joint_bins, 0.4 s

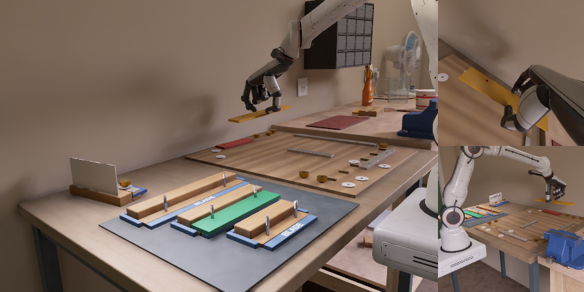R joints 21 17 93 12 41 -46, 722 -172 116, 0 0 -100, 100 0 0, 23, tips 24 36 155, 24 96 156, 9 64 89, -15 61 80, -31 59 72. Torso joints 435. Camera -38 858 317, 67 -71 -24, -73 -68 -4

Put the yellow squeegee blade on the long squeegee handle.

98 93 169 106 110 178 14 128 128 128 128 128 128 128 128 128 128 128 128 128 128 128 128
